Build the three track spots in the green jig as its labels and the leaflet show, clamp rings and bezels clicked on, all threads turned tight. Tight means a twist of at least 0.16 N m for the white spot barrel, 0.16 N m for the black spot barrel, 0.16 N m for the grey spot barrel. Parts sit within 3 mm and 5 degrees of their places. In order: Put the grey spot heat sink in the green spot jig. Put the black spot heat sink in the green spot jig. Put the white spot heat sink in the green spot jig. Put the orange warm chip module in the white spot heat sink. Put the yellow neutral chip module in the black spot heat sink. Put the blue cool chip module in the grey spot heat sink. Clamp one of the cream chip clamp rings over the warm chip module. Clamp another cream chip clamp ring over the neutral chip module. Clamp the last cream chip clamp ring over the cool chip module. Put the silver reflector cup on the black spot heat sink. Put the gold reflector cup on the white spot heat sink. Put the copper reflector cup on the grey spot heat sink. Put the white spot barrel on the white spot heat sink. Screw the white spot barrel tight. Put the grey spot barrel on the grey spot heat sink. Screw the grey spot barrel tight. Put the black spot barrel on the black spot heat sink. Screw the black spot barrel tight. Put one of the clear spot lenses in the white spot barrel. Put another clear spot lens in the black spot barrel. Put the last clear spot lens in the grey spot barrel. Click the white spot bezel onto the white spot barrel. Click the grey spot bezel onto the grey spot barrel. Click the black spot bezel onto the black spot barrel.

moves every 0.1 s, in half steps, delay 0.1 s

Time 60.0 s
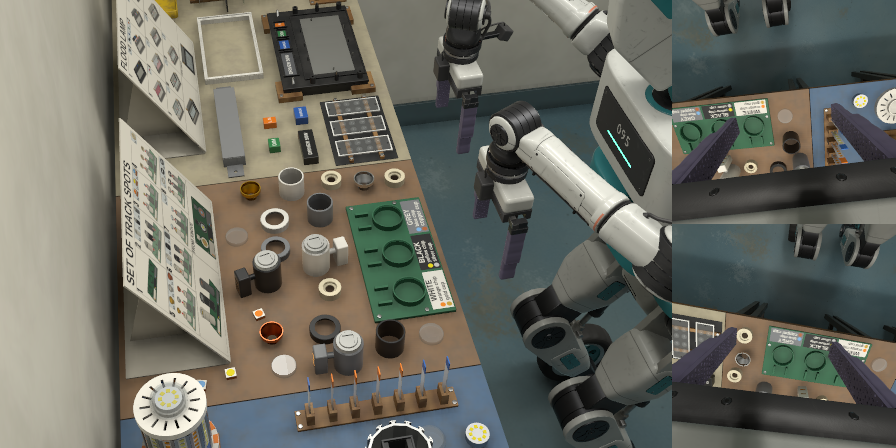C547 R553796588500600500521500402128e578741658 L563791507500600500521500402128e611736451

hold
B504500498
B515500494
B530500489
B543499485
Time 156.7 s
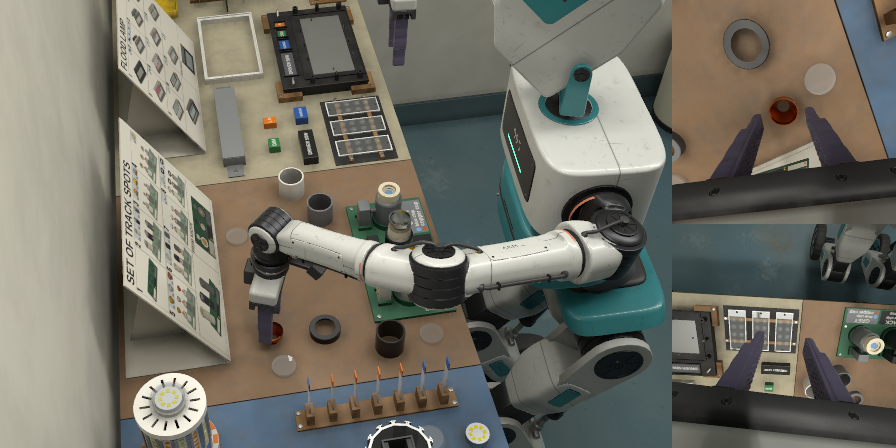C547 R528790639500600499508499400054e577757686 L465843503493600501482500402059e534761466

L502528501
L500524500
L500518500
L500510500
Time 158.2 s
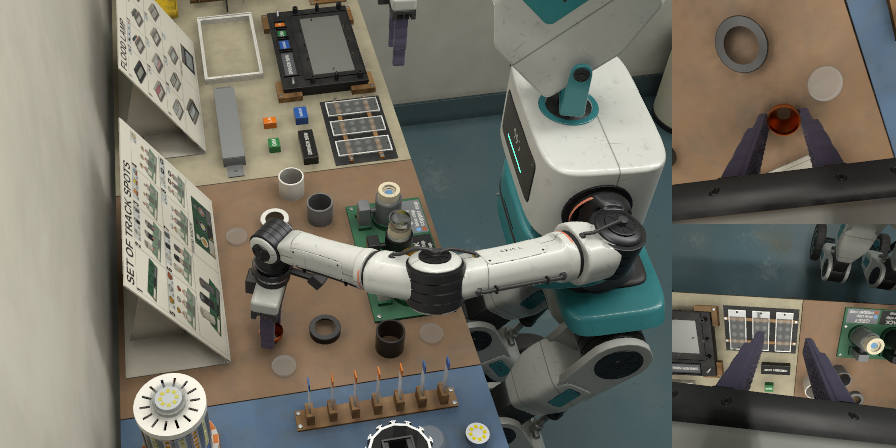C547 R528790639500600499508499400054e577757686 L465850504493600501482500402044e533764466

L500500500500500500500
hold
L502498501
L506484505
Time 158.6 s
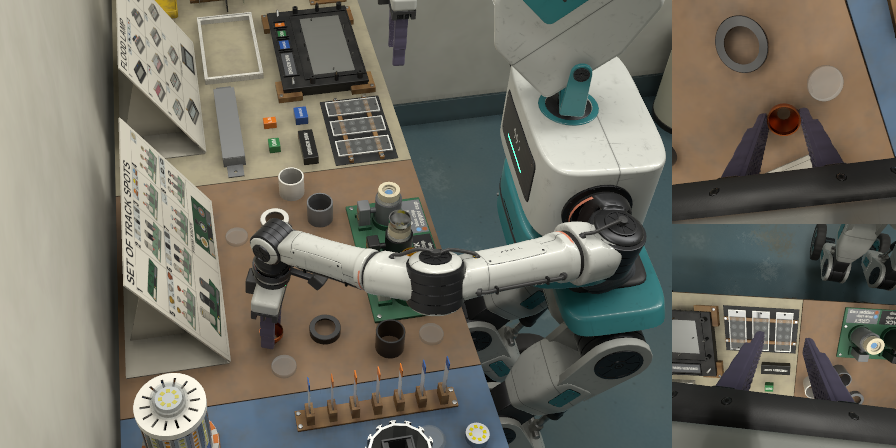C547 R528790639500600499508499400054e577757686 L465850504493600501482500402044e533764466

L512466515
L530456542
L550456566
L561460578
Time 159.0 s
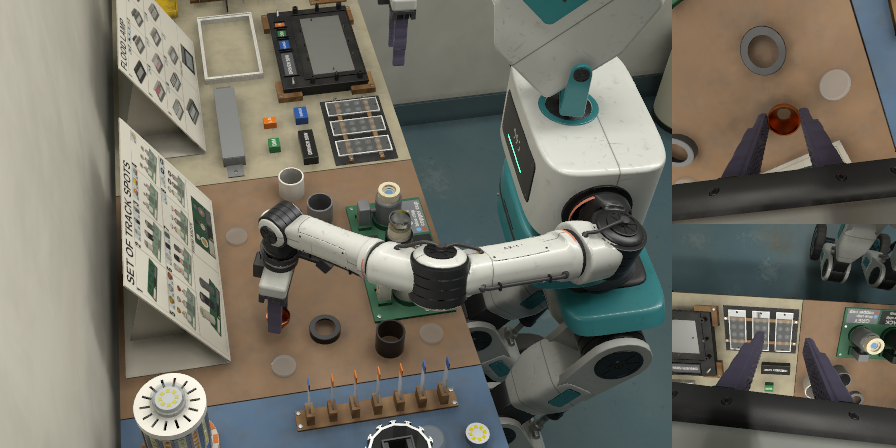C547 R528790639500600499508499400054e577757686 L472841512492600501482500402044e534758466

L565464580
L566466583e501464525
L565468584e501462534
L565468584
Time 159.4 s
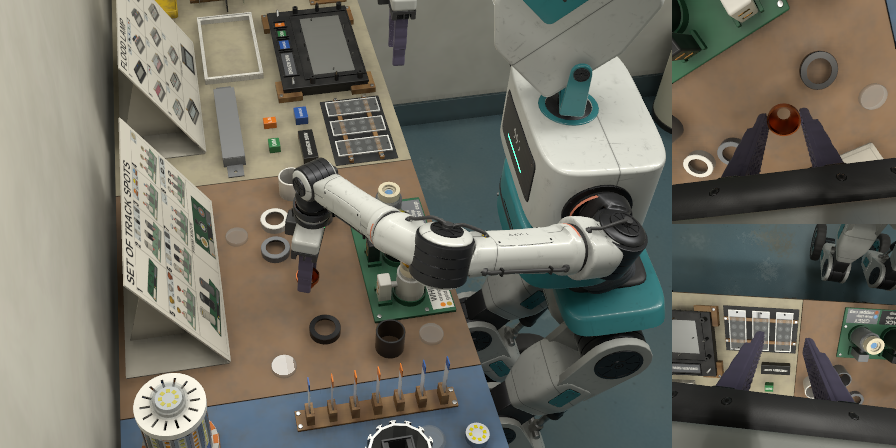C547 R528790639500600499508499400054e577757686 L486834530492600501482500402044e535750471

L566468583
L566468583
L565468584
L565468584
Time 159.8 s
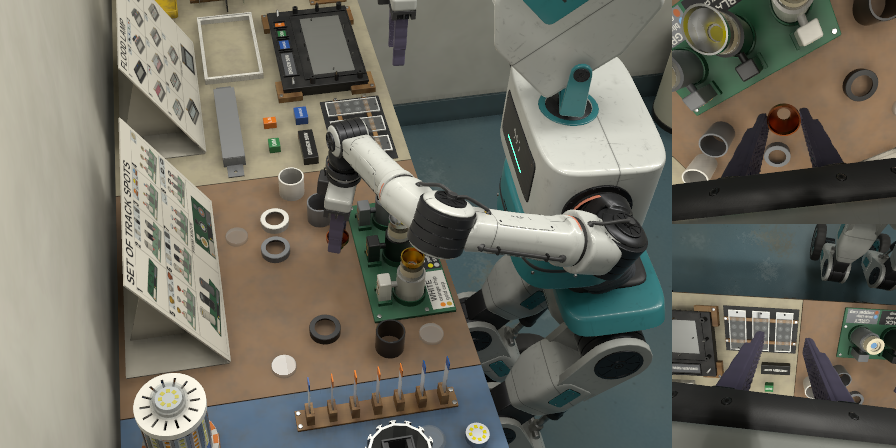C547 R528790639500600499508499400054e577757686 L498828546492600501482500402044e535745477

L566468583
L566470583e509472563
L565472584
L563476584
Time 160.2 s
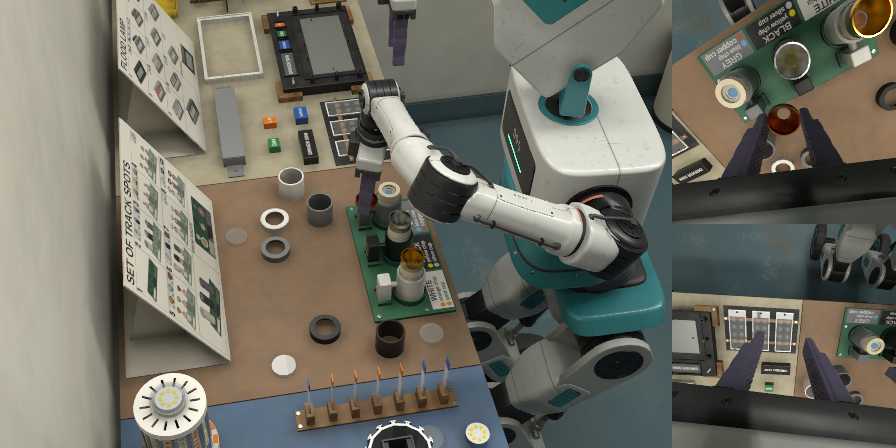C547 R528790639500600499508500400054e577757686 L513821564493600501482500402044e536739490

L558488576
L539508551
L518524522
L504522504
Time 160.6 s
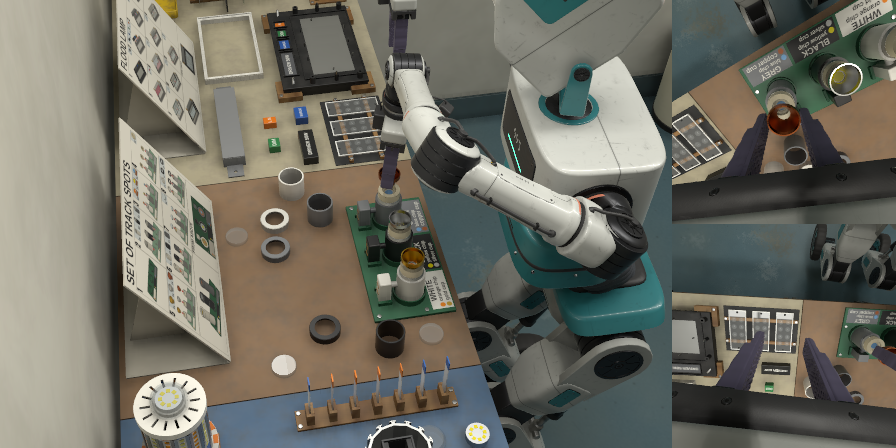C547 R528790639500600499508499400054e577757686 L523820578493600501482500402044e538737504

hold
hold
hold
L499510502
L499518502
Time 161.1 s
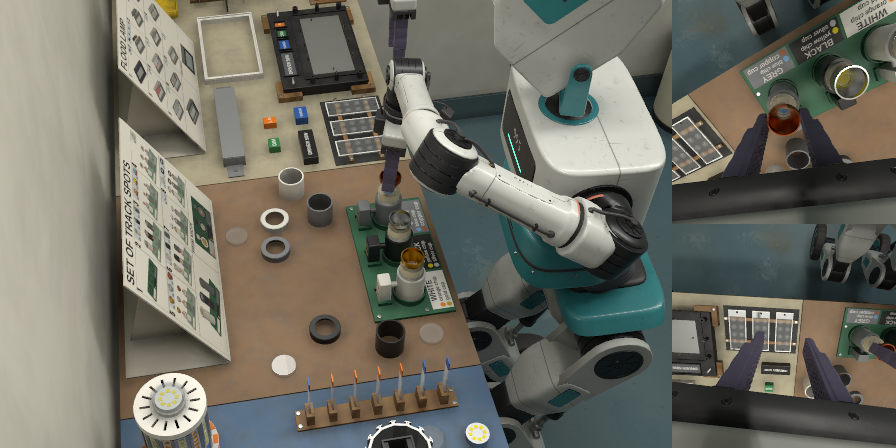C547 R528790639500600499508499400054e577757686 L523822578493600501482500402044e537738504

L499520502
L498516499
L500510500
L500506500
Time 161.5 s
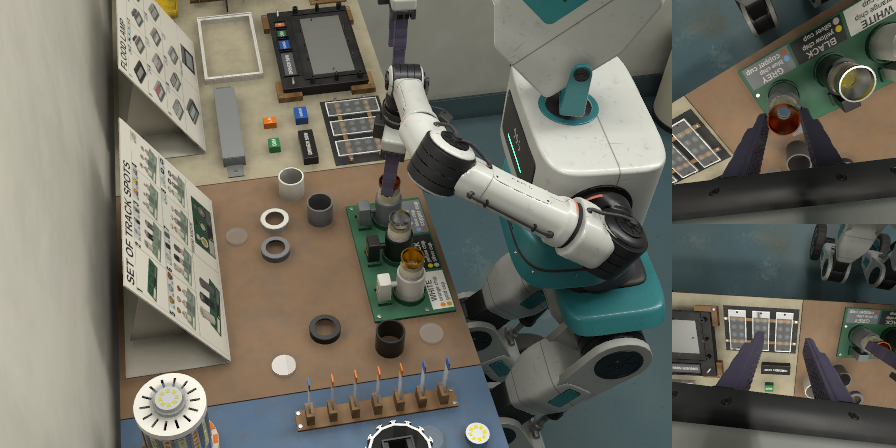C547 R528790639500600499508499400054e577757686 L523826578493600501482500402044e537740505

hold
hold
R487510491500500500515 L500502500500500500511
R471520481 L500498500
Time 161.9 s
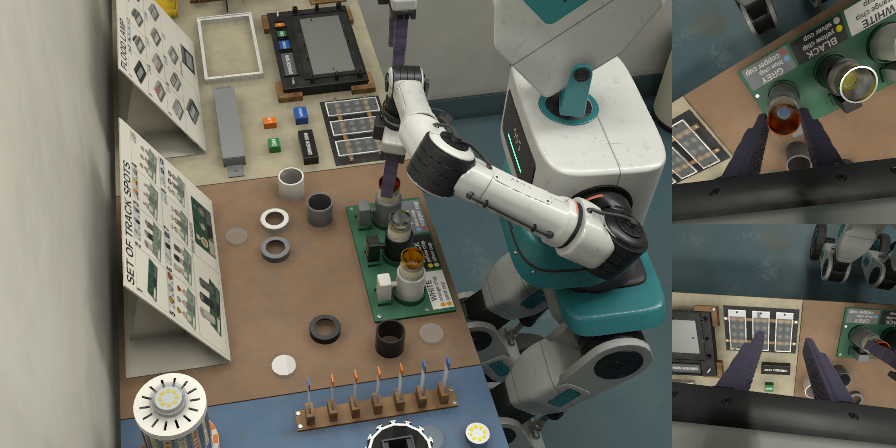C547 R528790638500600499508499400054e577757686 L523826578493600501482500402044e536741505

R453532469501502498500 L500482500
R439542460 L501464494
R431550454499502502500 L507456461e508470462
R428552452499504502500 L512456428499498497500e511464429
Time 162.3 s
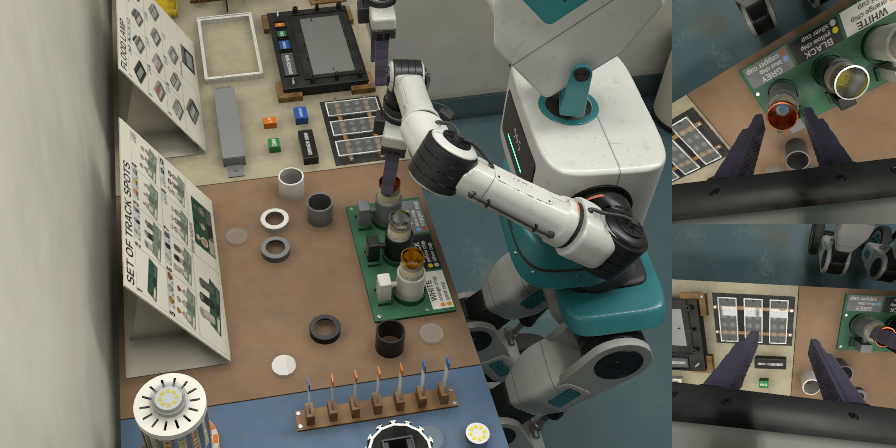C547 R517798631501600500507500400069e570752682 L523821577493600501482500402055e537739504

R427552449501504503500 L515462409499496497500
R427554449501504503500e440478458 L515470400499494497500
R426554451499504502500e439484456 L516474398499494497500
R428552452499504502500e439492453 L517474396499494497500
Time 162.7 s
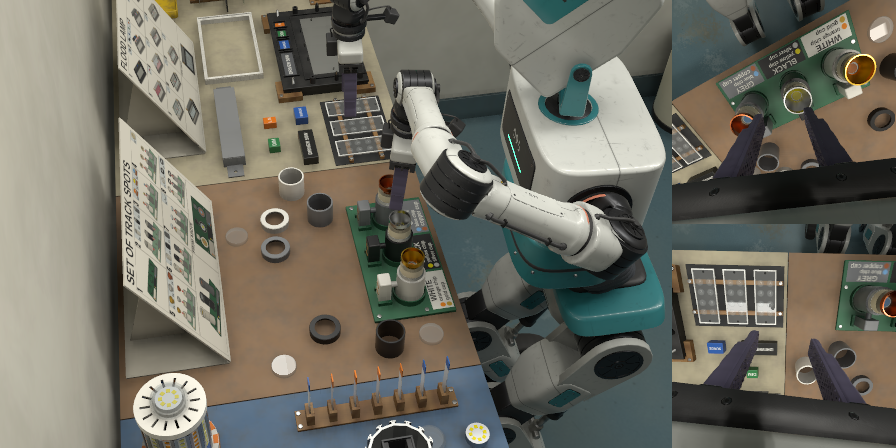C547 R502809621501600500504500400069e557747674 L526814557494600501485501401055e540732486

R428552452499504502500e439500449 L519476397499494497500
R426554451498504504500e440504445 L517478396497492496500
R428556452 L517478396497492496500
R430556453499502502500 L517476396497492496500
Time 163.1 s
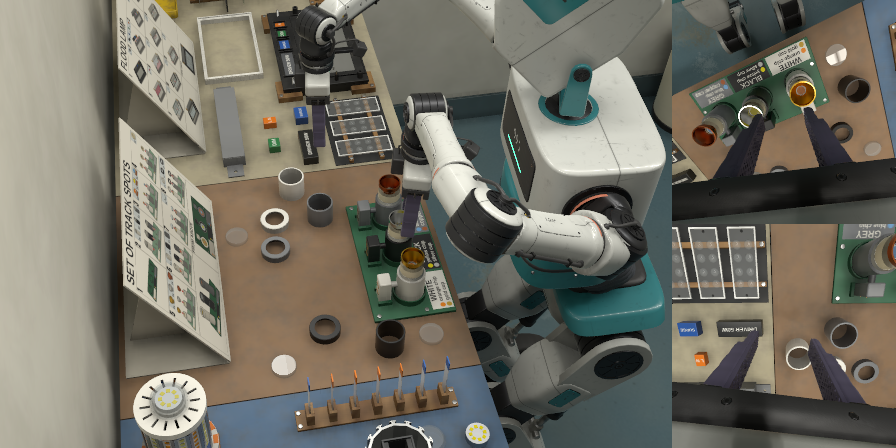C547 R484823609501600500501500400069e539747659 L530808532495600501491501400055e550731458

R435558456499504502500 L519476395497492496500e559510411
R443558462 L518476395497492496500e566512415
R464550477 L517476396499492497500e568522418
R485538490 L517476396499492497500e568530424
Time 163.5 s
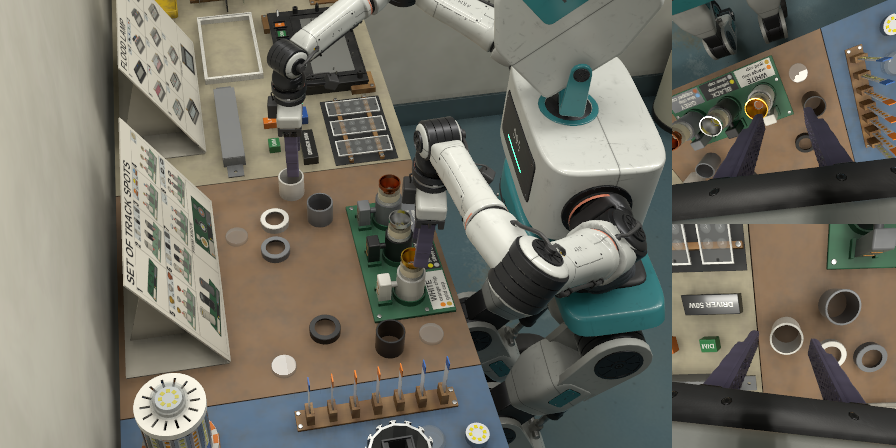C547 R473835601501600500500500400069e530753648 L534802510496600501497501400055e564734439

R496522498 L519478397497492496500e570532432
L517478396497494496500
L517476396497494496500
L518476395496492498500
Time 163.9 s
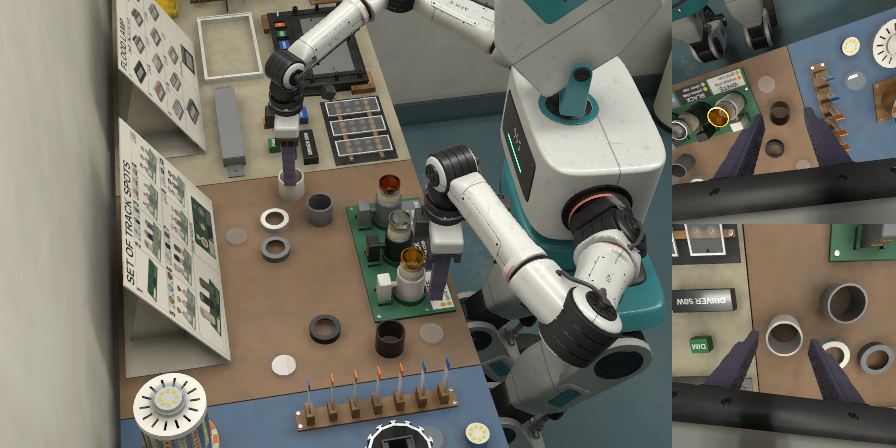C547 R472838601500600500500500400069e529754648 L538798491498600501501501400055e576741428

L518476395496494498500
L515476395499494497500
L515476400499494497500e555540476
L514480406496496498500e546528485
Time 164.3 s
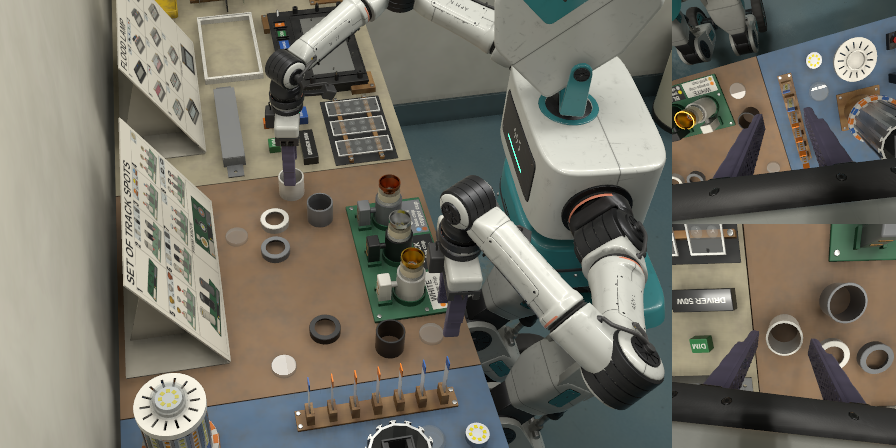C547 R472837601500600500500500400069e529754648 L541793468499600502506502400055e590752419

L513484426496498498500e534520490
L508488448e525508495
L503494472498498499500e514500498
Le504498500
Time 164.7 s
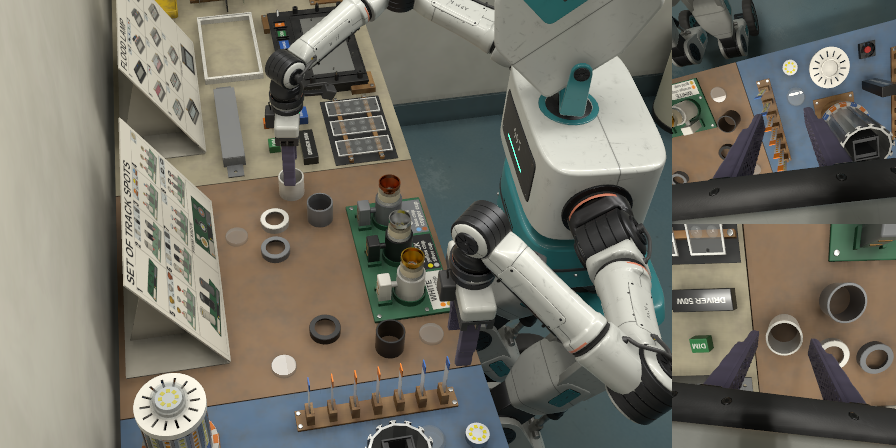C547 R472837601500600500500500400069e529754648 L544789454499600501508501400055e599757416

hold
hold
R500518500
R500536500
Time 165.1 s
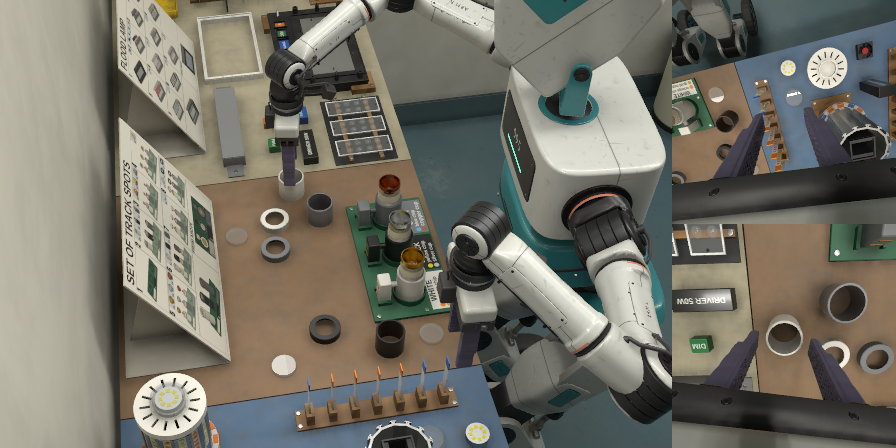C547 R472838601500600500500500400069e529754648 L544790454500600500508501400055e599756416

R500544500
R500540500
R500532500
R500522500
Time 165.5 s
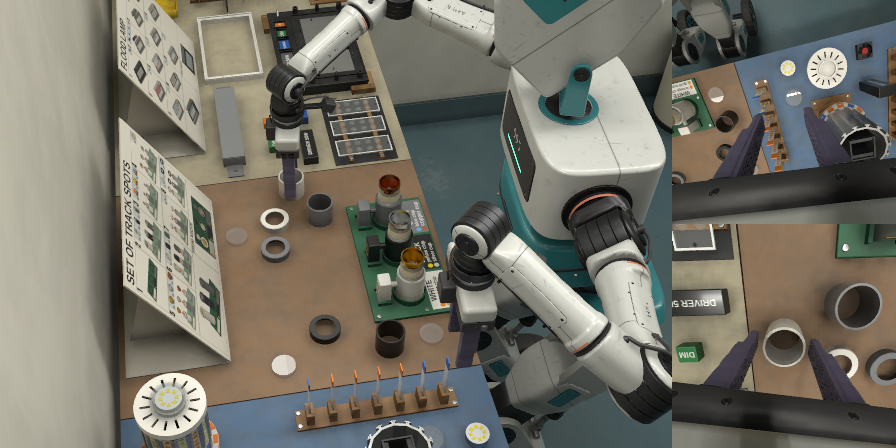C547 R472847601500600500500500400069e528759647 L544790454500600500508500400055e599756416

R500512500
R500506500
hold
hold
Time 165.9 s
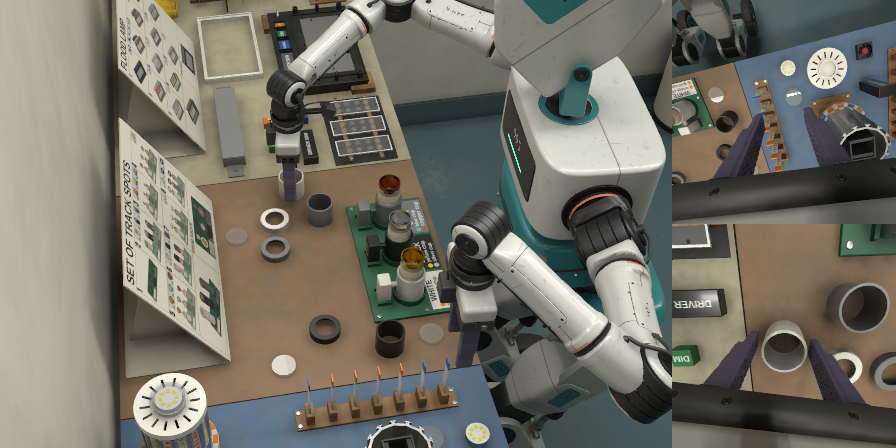C547 R472849601500600500500500400069e528760647 L544790454500600500508500400055e599756416

R500500500500500500479
hold
hold
hold
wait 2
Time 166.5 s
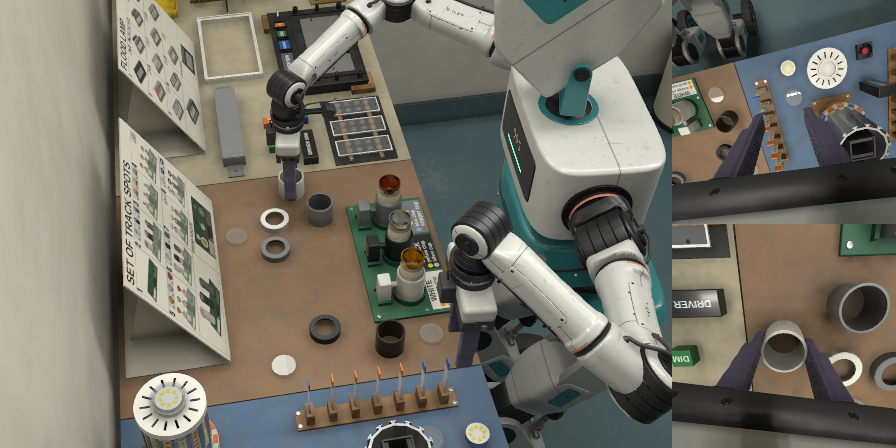C547 R472849601500600500500500400054e528760647 L544790454500600500508500400055e599756416

hold
R500500500500500500494
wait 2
R500480500
R504458497
R514436482
R527424469e509456496
